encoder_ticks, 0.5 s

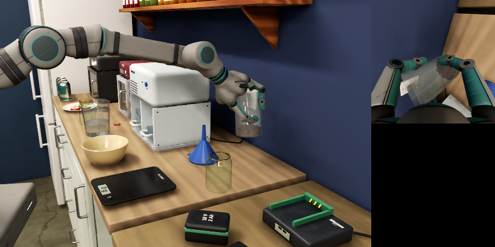R joints -23 31 18 53 -9 32 -150, 867 252 182, 69 19 -69, -72 10 -69, 73, tips 0 -28 177, 23 12 177, -75 42 179. Camera 498 -809 488, 12 95 -30, 99 -13 -1
1792,2395,2258,2655,1941,2413,338,73,0,-28,177,23,12,177,-75,42,179

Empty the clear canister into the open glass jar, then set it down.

1821,2278,2293,2756,1711,2467,343,58,-1,-16,171,5,11,169,-46,24,178
